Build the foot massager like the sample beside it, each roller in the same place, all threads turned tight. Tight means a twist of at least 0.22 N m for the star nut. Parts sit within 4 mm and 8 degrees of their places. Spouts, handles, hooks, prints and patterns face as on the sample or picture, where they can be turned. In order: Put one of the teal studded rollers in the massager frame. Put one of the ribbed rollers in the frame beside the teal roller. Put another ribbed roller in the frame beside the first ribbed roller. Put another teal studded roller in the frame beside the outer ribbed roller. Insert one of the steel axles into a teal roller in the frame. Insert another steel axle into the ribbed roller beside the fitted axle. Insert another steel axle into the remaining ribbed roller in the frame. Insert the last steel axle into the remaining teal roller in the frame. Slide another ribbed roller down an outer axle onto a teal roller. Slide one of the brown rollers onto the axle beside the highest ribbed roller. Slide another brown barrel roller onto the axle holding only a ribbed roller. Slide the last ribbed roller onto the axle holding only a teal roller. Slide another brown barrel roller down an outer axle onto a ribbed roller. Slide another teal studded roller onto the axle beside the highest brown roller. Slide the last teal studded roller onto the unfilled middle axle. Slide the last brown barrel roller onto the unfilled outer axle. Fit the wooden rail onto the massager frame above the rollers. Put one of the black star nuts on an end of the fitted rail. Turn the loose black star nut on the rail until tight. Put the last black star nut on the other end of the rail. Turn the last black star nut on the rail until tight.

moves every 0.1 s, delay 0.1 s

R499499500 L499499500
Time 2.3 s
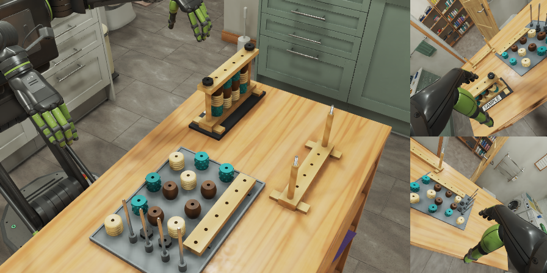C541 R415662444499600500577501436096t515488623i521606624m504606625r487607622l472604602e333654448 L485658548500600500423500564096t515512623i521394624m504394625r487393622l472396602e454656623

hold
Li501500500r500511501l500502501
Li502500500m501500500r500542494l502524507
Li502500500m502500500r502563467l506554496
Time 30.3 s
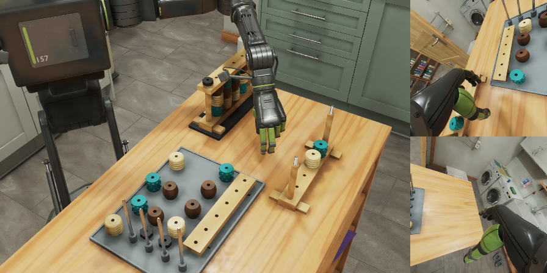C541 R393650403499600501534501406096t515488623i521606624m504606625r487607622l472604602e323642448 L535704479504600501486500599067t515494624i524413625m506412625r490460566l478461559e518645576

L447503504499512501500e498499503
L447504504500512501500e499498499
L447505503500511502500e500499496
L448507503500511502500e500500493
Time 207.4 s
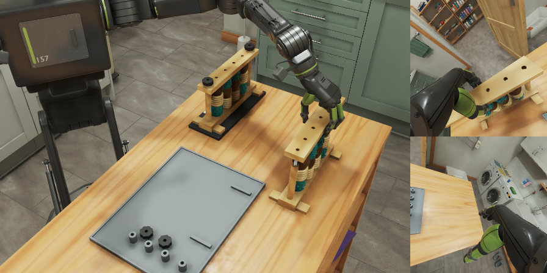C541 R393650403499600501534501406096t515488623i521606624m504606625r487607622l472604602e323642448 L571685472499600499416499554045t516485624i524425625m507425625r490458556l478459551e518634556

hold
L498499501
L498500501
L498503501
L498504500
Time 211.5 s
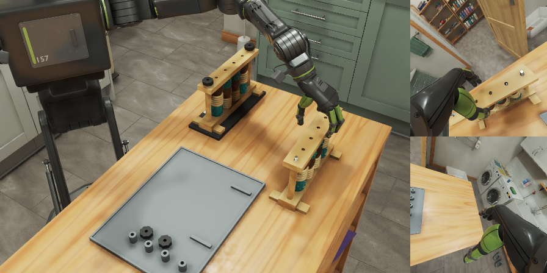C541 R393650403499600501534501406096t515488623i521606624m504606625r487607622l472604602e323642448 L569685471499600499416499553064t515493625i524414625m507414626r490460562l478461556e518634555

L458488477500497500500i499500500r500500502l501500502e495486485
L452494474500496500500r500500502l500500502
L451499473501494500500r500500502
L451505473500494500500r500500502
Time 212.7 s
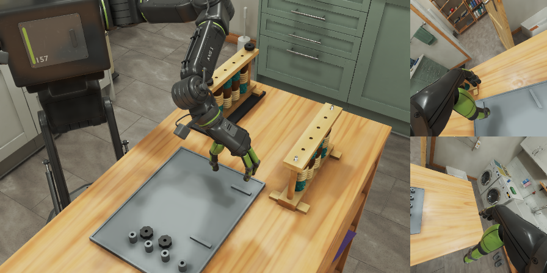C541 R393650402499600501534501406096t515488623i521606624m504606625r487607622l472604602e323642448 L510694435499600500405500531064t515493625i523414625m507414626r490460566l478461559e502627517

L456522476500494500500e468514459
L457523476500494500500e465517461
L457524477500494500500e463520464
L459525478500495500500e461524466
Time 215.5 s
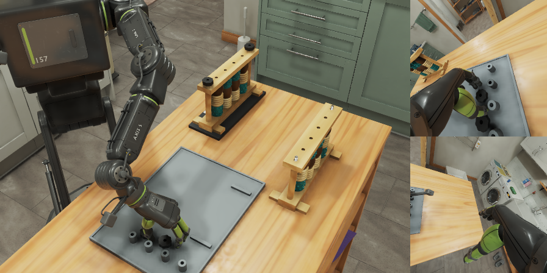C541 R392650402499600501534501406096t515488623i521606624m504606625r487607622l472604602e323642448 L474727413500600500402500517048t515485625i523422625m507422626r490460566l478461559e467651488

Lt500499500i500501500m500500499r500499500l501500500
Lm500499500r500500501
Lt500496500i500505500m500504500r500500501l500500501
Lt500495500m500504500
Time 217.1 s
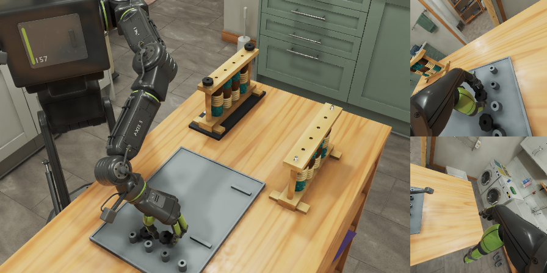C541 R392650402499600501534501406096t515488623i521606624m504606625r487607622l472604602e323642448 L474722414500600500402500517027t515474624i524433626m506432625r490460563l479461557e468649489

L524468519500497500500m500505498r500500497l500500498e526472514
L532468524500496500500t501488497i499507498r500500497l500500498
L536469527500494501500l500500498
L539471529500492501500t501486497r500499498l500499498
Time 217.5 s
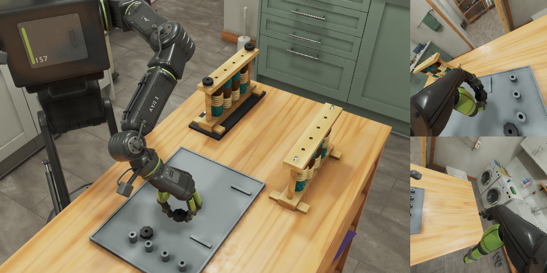C541 R392650402499600501534501406096t515488623i521606624m504606625r487607622l472604602e323642448 L487707423500600499401500512026t515475624i524434625m506433625r490460559l479460553e483635497

L539473529501491500500m499505498r500499498
L539475530501490500500e523485522
L539475530500490500500e522485523
L540477530500490500500t502487497i499508498r499499499l500499499e521488524
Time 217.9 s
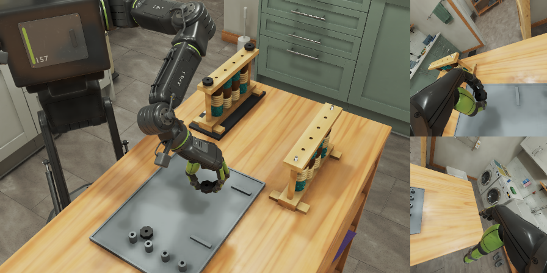C541 R392650402499600501534501406096t515488623i521606624m504606625r487607622l472604602e323642448 L504696436500600499400500497026t515474624i524433625m506433625r490459557l479459552e495628508

L541478530501490500500e519491524
L541480531501490500500e517493523
L541480531500490500500r500498499e516493524
L541481531500490500500
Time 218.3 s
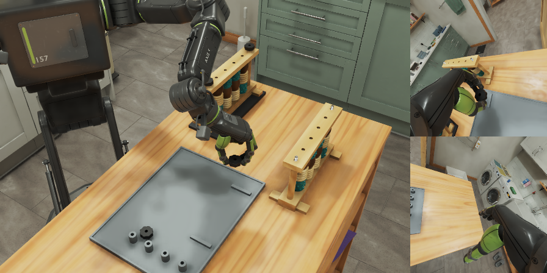C541 R392650402499600501534501406096t515488623i521606624m504606625r487607622l472604602e323642448 L519689447500600500401500485026t515474624i524434625m505433624r490458556l478458551e501625517

L541482531500490500500t502486497i498509498
L541483531500490500500
L541484532500490500500
L541485531501490499500e507498517
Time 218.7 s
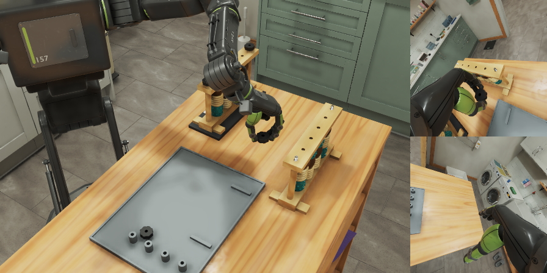C541 R393650403499600501534501406096t515488623i521606624m504606625r487607622l472604602e323642448 L537682460499600499405499470026t515474624i524433626m505433624r490457556l478458551e508624528

L542485532501490499500e506498515
L542486531500490500500e506501514
L542489532500490500500e506504511
L542491532500490499500e504503508
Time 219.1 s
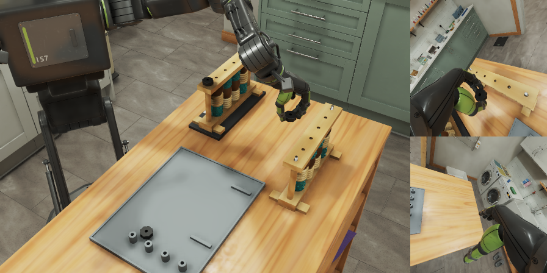C541 R393650403499600501534501406096t515488623i521606624m504606625r487607622l472604602e323642448 L555676474499600500410499456026t515474624i524433626m505433624r490457556l478458551e512623537

L542492532500490499500e504507506
L542494532500492499500e505512504
L541498532500493500500e503511500
L538503530500495500500t502485496i499510497m501506498e501508498
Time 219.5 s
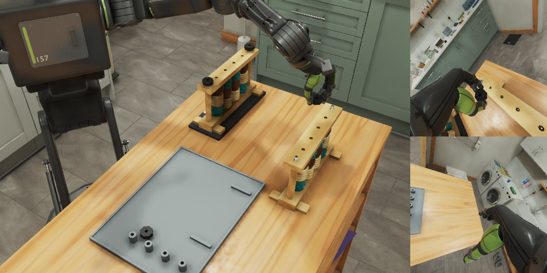C541 R393650403499600501534501406096t515488623i521606624m504606625r487607622l472604602e323642448 L574674488499600500417499445026t515474624i524433626m505433624r490457556l478458551e514626541

L533507525500497499500t502484496
L523512518
L512516511
L504514505t502486497i498509498m500505499
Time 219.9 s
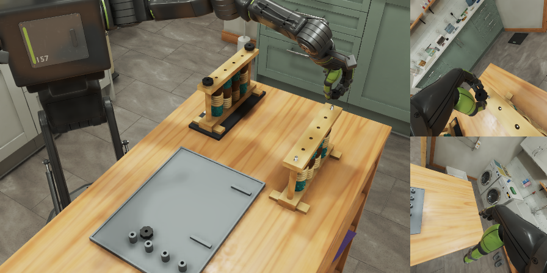C541 R393650403499600501534501406096t515488623i521606624m504606625r487607622l472604602e323642448 L587679497499600500419499442026t515474624i524434625m507433624r490457556l478458551e515630540

L500510502t501489497i498507498m500503499
L498504501
Lt502489497
hold
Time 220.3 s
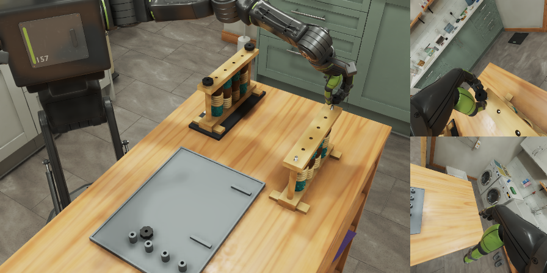C541 R393650403499600501534501406096t515488623i521606624m504606625r487607622l472604602e323642448 L588683498499600500419499441026t515474624i523433626m507433625r490457556l478458551e515632541

hold
hold
hold
L496498500
L495498500
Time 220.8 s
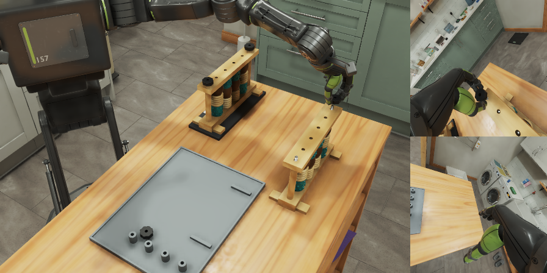C541 R393650403499600501534501406096t515488623i521606624m504606625r487607622l472604602e323642448 L587683497499600500419499442026t515474624i523433626m506433625r490457556l478458551e515632541

hold
hold
hold
L498501501500499500500
L498503501501499500500
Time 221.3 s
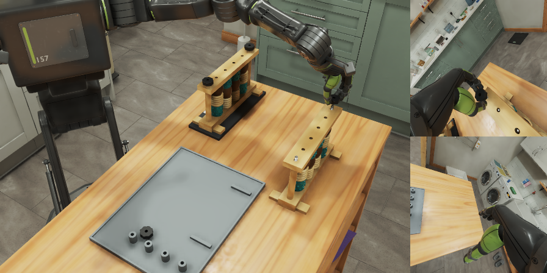C541 R393650403499600501534501406096t515488623i521606624m504606625r487607622l472604602e323642448 L587683497499600500419499441026t515474624i523433626m506433625r490457556l478458551e515632542

L498505501
L498506501
L498507502
L498505502
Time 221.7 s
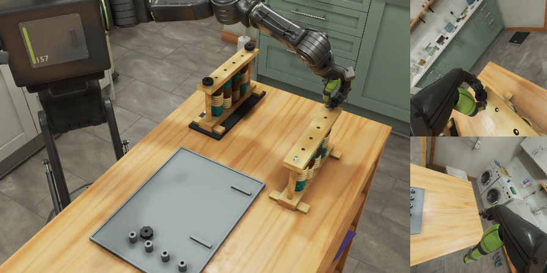C541 R393650402499600501534501406096t515488623i521606624m504606625r487607622l472604602e323642448 L587687497499600501419500441026t516474624i523433626m506433625r490457556l478458551e515634541

L498502501
hold
hold
L498499501500513500500
L498499501500527500500
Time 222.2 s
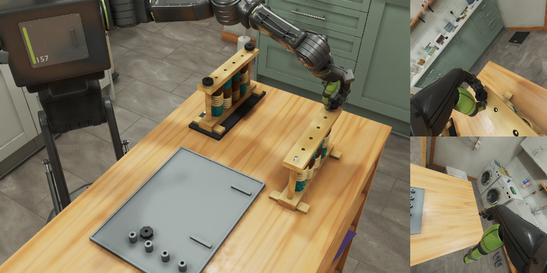C541 R393650403499600501534501406096t515488623i521606624m504606625r487607622l472604602e323642448 L587688498499600501419500441026t516474624i523433625m507433624r490457556l478458551e516634541

L499499502499539500500t500488498i500509498
L499499501499548500500t500487497m499505499
L498499501499552500500t500485496i499510497
L498499501500551500500t500484496i498511497m500506499
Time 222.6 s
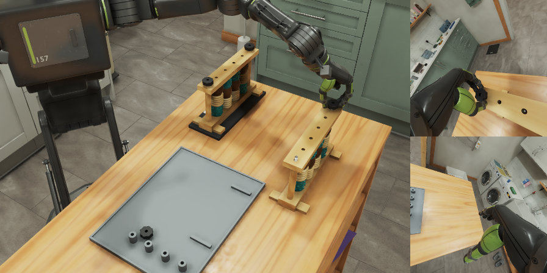C541 R393650403499600501534501406096t515488623i521606624m504606625r487607622l472604602e323642448 L587688498500600500400500490026t516474624i524433626m506433625r490457556l478458551e519636560

L498499501500548500500
L498499501499545500500
L498499501499542500500
L498499501500540500500
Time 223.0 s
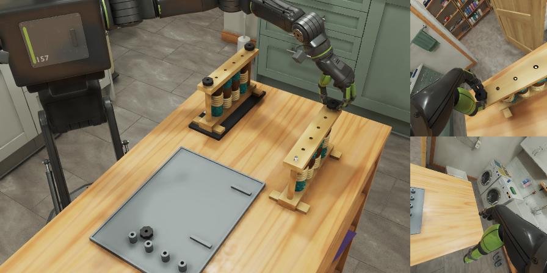C541 R393650403499600501534501406096t515488623i521606624m504606625r487607622l472604602e323642448 L587688498501600500423501564025t515473624i524433626m506433625r490457556l478458551e519641572

L499499501500539500500
L499499501500536500500
L499499501500533500500
L498499501500522500500
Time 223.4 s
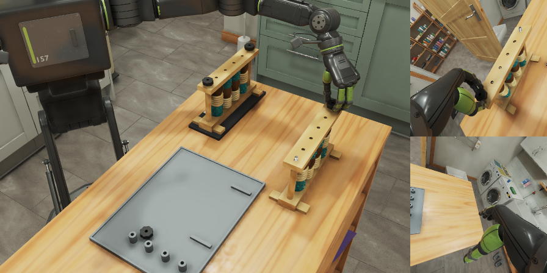C541 R393650403499600501534501406096t515488623i521606624m504606625r487607622l472604602e323642448 L587687498501600500461501592025t515474624i524433625m506434625r490457556l478458551e519641566

Lt501486496i499510497m500505498
L498499501500502500500t501484496i498511497
Lt501489497i499508498m500503499
Lm500502499
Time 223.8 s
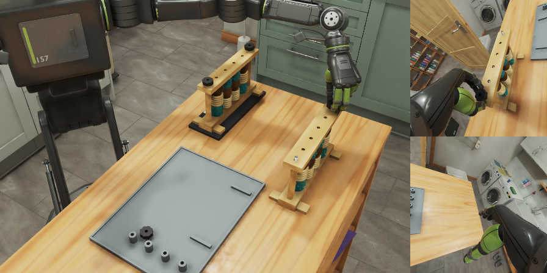C541 R393650402499600501534501406096t515488623i521606624m504606625r487607622l472604602e323642448 L587688497500600499480501598025t515474624i524434625m506434625r490457556l478458551e519642558

hold
Lm500503499
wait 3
Lt501494499i499505499m500502500
L498499501500497500500t500499500i500501500m500501500
L498499502500488500500t500502500i500498500m500498500
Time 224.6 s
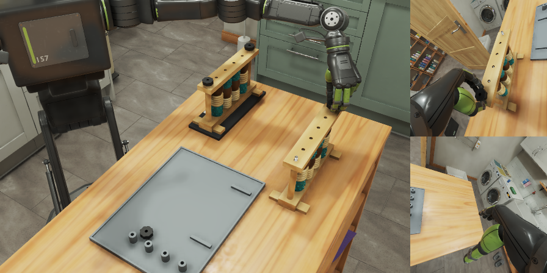C541 R393650403499600501534501406096t515488623i521606624m504606625r487607622l472604602e323642448 L587688497500600499480501598026t515475624i524433626m506433625r490457556l478458551e519642557

L498499502500478500500t500503500i500496500m500496500e500495529
L498499501500469499500t500507500i500491500m500492500r500501501l500501501
L498498501500464499500i499492500m500493500r500501502
L498497500499462500500t500504500i499495500r500502506l501502505
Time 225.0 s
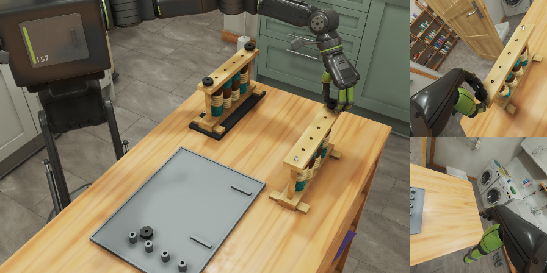C541 R393650403499600501535501406096t515488623i521606624m504606625r487607622l472604602e323642448 L587688498501600500447500585038t515480624i525426626m506427625r490458556l478459551e519640568

L498498499499461500500i499499500r500501504l501501504
L498498500500459500500r500501507l501502504
L499498500500456500500l500501504
L499498501500453500500r500501503
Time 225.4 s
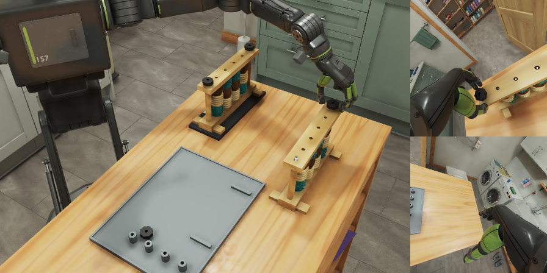C541 R393650402499600501534501406096t515488623i521606624m504606625r487607622l472604602e323642448 L587688498500600500409500541043t515482624i523424626m506424625r490459563l479461556e519640571

L499498501500452500500r500500502e499486462
L499498501500452500500
L499497501500452500500
L498499501500454500500
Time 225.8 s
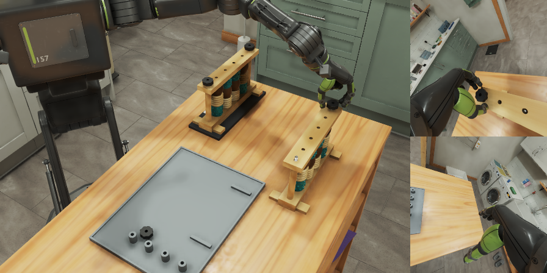C541 R393650403499600501534501406096t515488623i521606624m504606625r487607622l472604602e323642448 L587688498500600499404500473043t515482624i523424626m506424625r490460566l478461559e519635558

L498498500501460500500l501500501
L498498501501470500500
L497499501500484500500
L497499502
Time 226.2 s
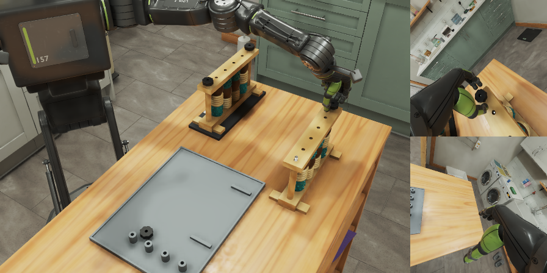C541 R393650402499600501534501406096t515488623i521606624m504606625r487607622l472604602e323642448 L587688498500600500430500429043t515482624i523424626m506424625r490459566l479461560e514636535

hold
hold
hold
hold
